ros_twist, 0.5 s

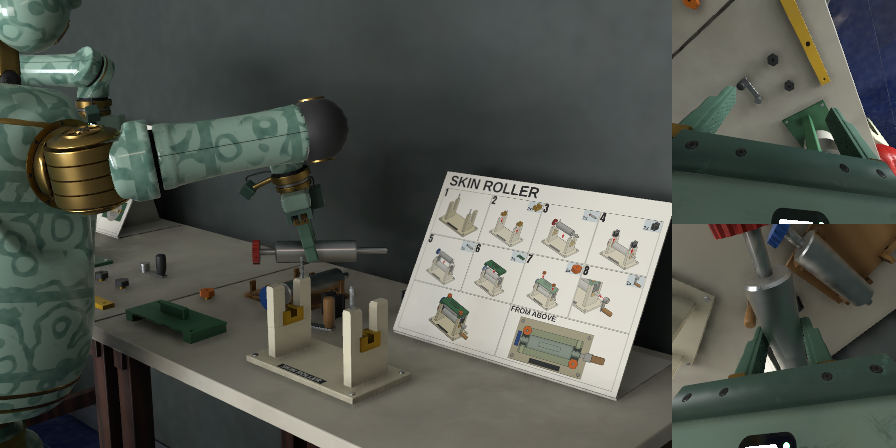R 556 -156 130, 22 -11 -97, 68 73 7, 40. L 401 298 233, 0 -1 -100, -71 70 -1, 110. Base. Camera -495 -1299 547, 68 70 -23, 71 -70 -1

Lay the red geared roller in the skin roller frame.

right_twist: {linear: {x: -0.090, y: -0.248, z: 0.069}, angular: {x: 0.04, y: -0.10, z: -1.10}}
right_gripper: {position: 0.030}
left_twist: {linear: {x: 0.000, y: 0.000, z: 0.000}, angular: {x: 0.00, y: 0.00, z: 0.00}}
left_gripper: {position: 0.110}
cmd_vel: {linear: {x: 0.000, y: 0.000}, angular: {z: 0.000}}
